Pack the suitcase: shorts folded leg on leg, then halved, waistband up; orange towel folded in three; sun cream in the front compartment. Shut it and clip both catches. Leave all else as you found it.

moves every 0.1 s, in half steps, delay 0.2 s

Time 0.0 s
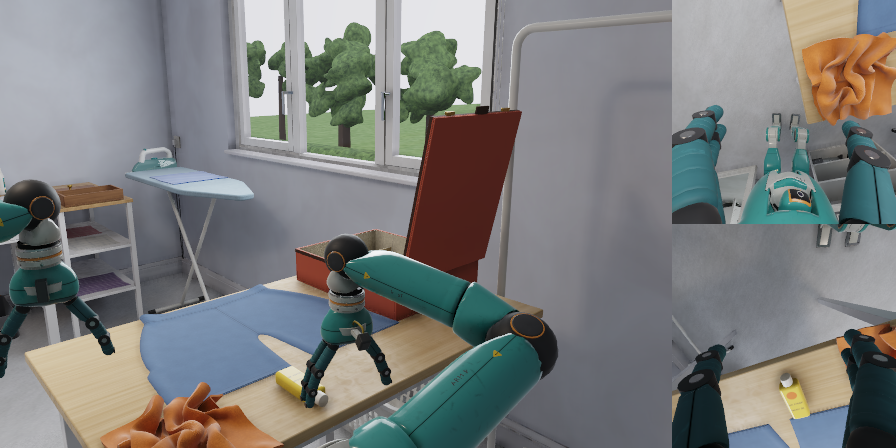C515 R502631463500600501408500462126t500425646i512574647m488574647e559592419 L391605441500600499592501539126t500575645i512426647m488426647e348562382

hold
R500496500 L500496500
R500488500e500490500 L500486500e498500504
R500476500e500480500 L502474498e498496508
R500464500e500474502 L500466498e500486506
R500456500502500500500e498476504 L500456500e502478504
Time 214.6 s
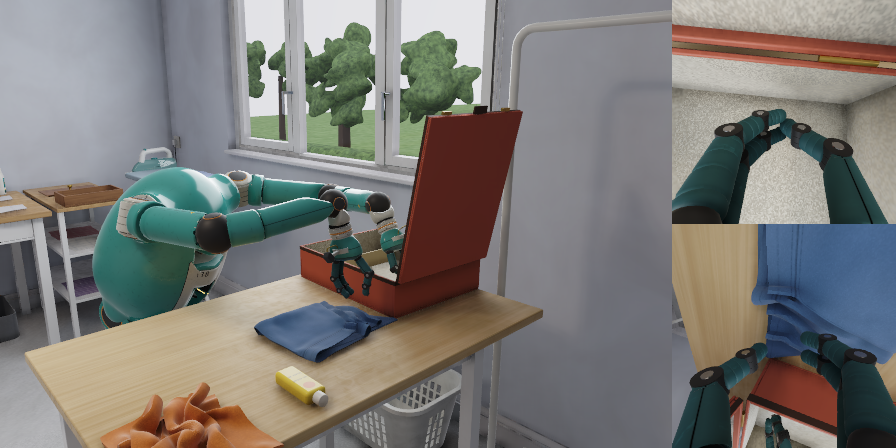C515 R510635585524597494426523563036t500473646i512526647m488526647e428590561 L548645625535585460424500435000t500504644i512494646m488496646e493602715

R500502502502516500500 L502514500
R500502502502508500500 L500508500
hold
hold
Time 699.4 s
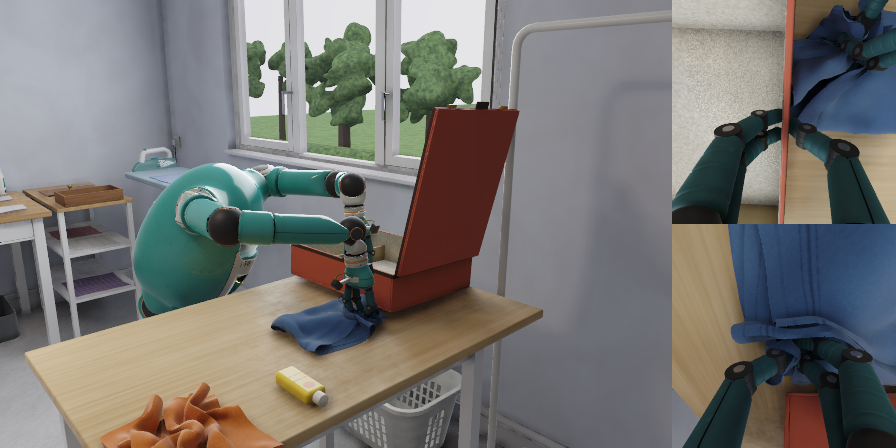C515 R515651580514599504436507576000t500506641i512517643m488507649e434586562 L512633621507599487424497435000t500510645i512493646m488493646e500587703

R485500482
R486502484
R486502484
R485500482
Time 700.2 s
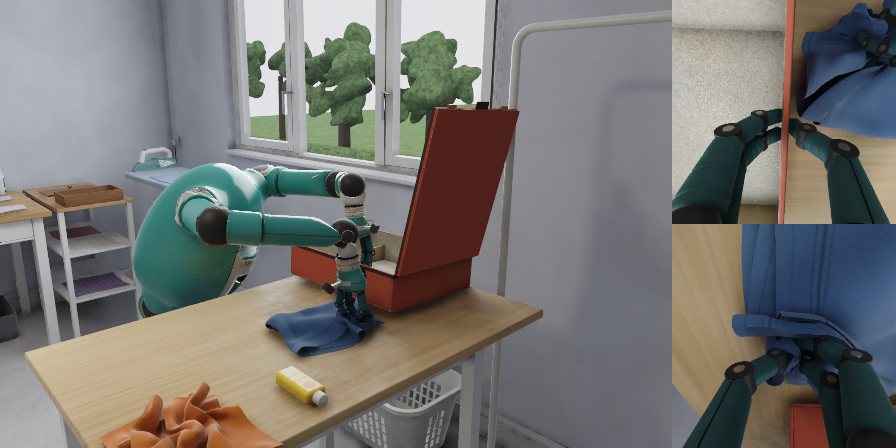C515 R510651573515599504436507576000t500506641i512518643m488507649e428585559 L512633621507599487424497435000t500510645i512493646m488493646e500587703

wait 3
L498496500
L498498500
L498500500
L498500500502500498500
L498502500
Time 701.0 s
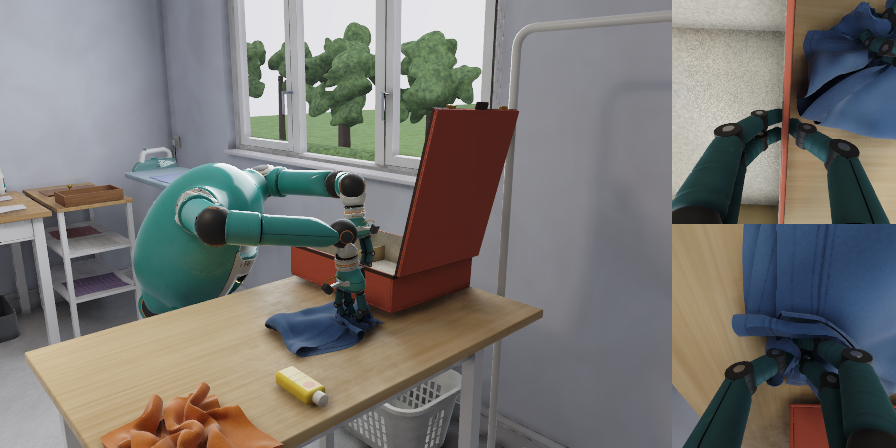C515 R510651573514599504436507576000t500506641i512518643m488507649e428585559 L512634621507599487424497435000t500510645i512493646m488493646e500588702

L498500500
L498494500
L498494500502500498500
L498498500
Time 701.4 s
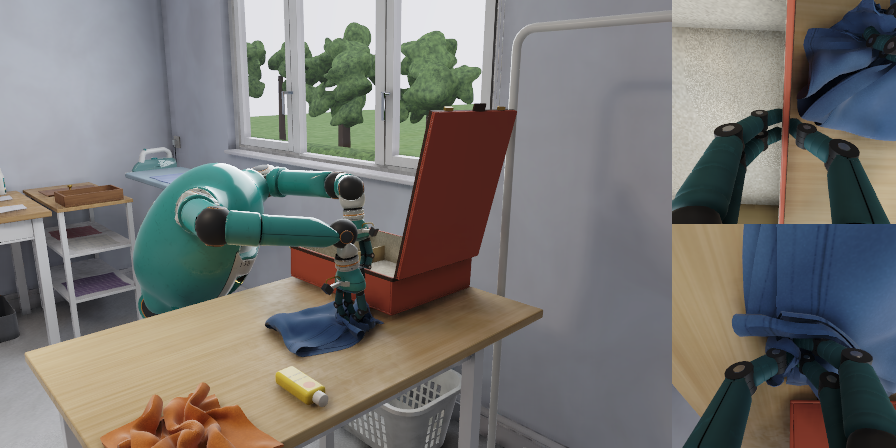C515 R510651573514599504436507576000t500506641i512518643m488507649e428585559 L512635621508599488424498435000t500510645i512493646m488493646e499588702

L498500500
L498500500
L498500500500500498500
hold
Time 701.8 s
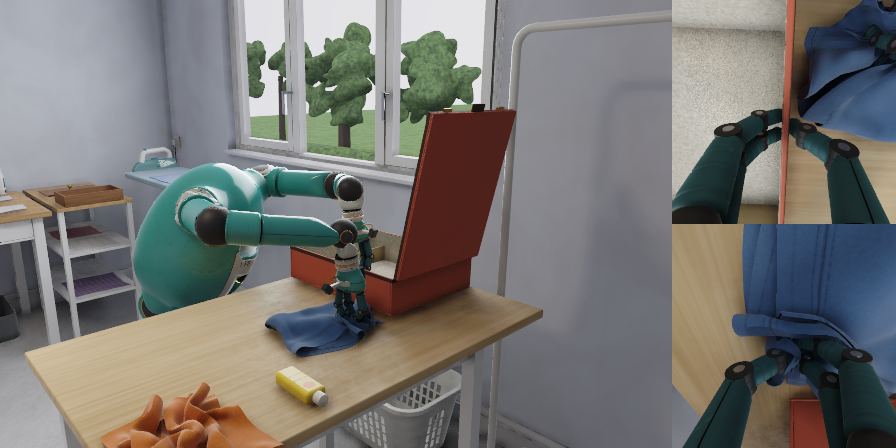C515 R510651573514599504436507576000t500506641i512518643m488507649e428585559 L512636621509599489424499434000t500510645i512493646m488493646e499588701

hold
hold
R504502498 L500500500t500486493i500511495m500510496
R510504498 Lt500499500i500501500m500501500
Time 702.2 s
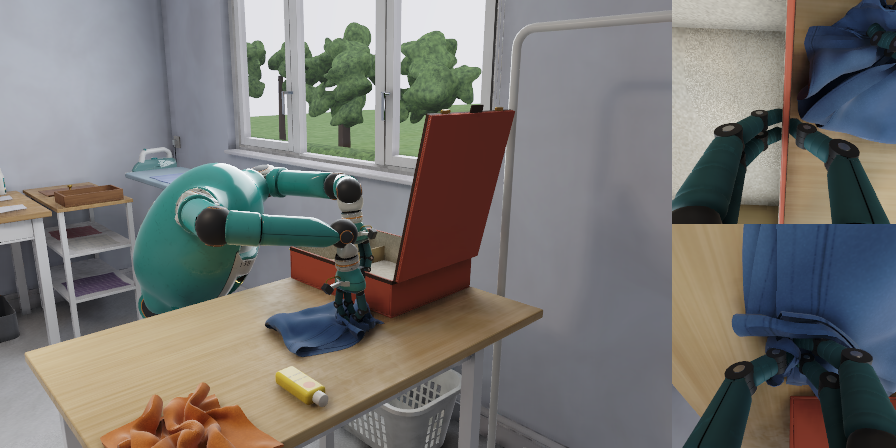C515 R510651573514599504436507576000t500507641i512518643m488507649e428585559 L511637621510599489424500434000t500510645i512493646m488493646e499588701

R516504498 L500496502t500501500i500499500m500499500
R520504495 Lt500502500i500497500m500497500
R522506495 Lt500502499i500496499m500496499
R524506495 Lt500507499i500491500m500491500
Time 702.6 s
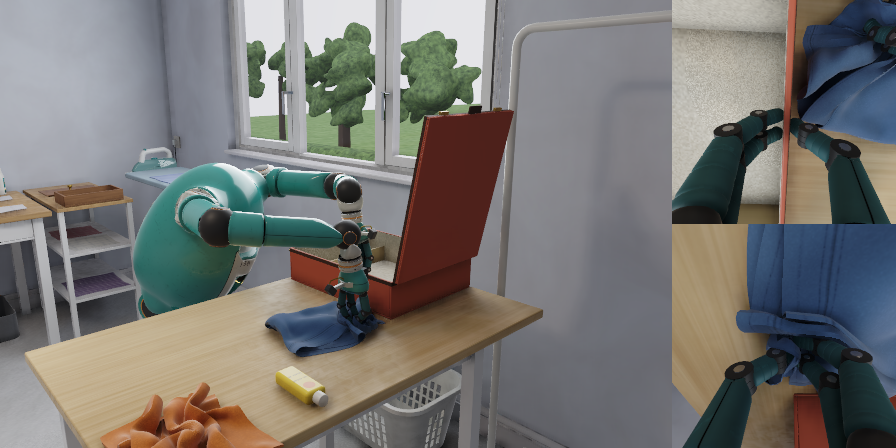C515 R513652573514599504436506576000t500507641i512518643m488507649e431586560 L511636621510599489424500434005t500514646i512492647m488492646e499588701

R522504495 Lt500516499i500484500m500485500
R518502495 Lt500512500m500486501
R514502498 Lt500506500
R510502498
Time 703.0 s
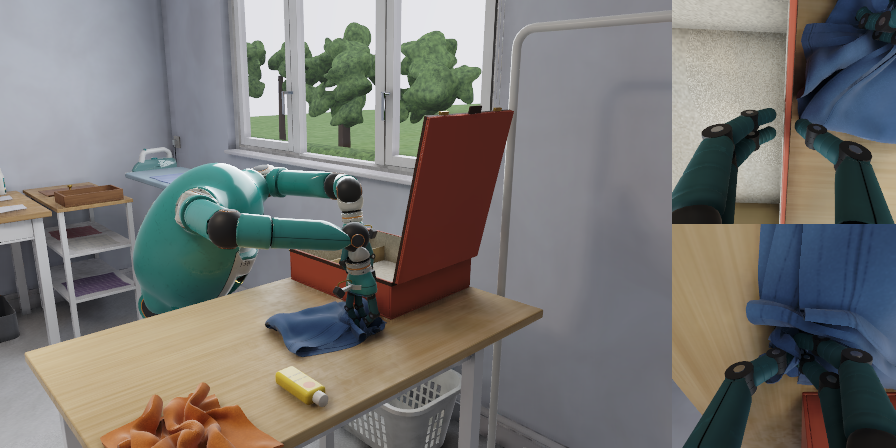C515 R517653571514599504436506576000t500507641i512518643m488507649e435587562 L511637621510599489424500434030t500526645i512478646m488479646e499588701

hold
hold
hold
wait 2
R498498500 L500502498
